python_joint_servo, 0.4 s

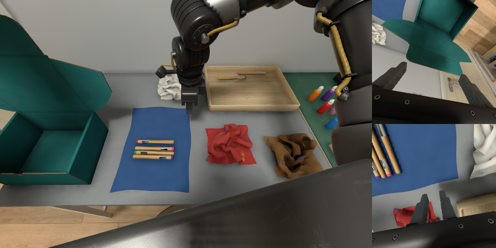R joints 115 15 -112 114 -68 15 112, 467 -115 101, 3 -1 -100, 97 -25 3, 24. L joints 168 25 -129 100 -79 41 149, 471 286 466, 40 13 -91, -3 99 13, 110. Torso joints 628. Base. Head -14 55. Camera 120 -18 513, 56 -14 -82, -24 -97 0
right.servo_j([2.015, 0.270, -1.950, 1.993, -1.179, 0.264, 1.947])
right.gripper.move(0.024)
left.servo_j([2.925, 0.434, -2.254, 1.752, -1.379, 0.714, 2.597])
left.gripper.move(0.110)
torso.move(0.628)
base.move(0.000, 0.000, 0.000)
head.move(-0.243, 0.961)

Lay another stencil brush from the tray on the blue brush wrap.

right.servo_j([2.033, 0.399, -2.061, 1.876, -1.167, 0.260, 1.679])
left.servo_j([2.924, 0.433, -2.254, 1.751, -1.380, 0.714, 2.597])
base.move(0.000, 0.000, 0.001)
